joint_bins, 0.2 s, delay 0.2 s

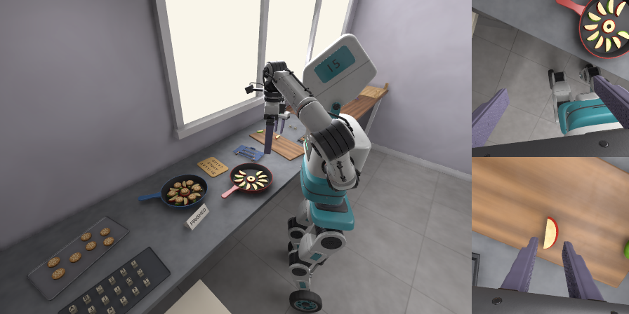R joints 62 111 -76 96 -81 77 -76, 253 -627 935, 0 1 -100, 88 -47 0, 37. L joints 154 35 -108 94 143 -107 60, 325 164 1294, 0 0 -100, 0 -100 0, 128. Torso joints 389. Base. Camera 328 895 1718, 14 -81 -57, -99 -17 0

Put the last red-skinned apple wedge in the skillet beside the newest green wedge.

126 125 122 127 127 119 128 74 128 128 128 128 128 128 128 255 128 128 128 128
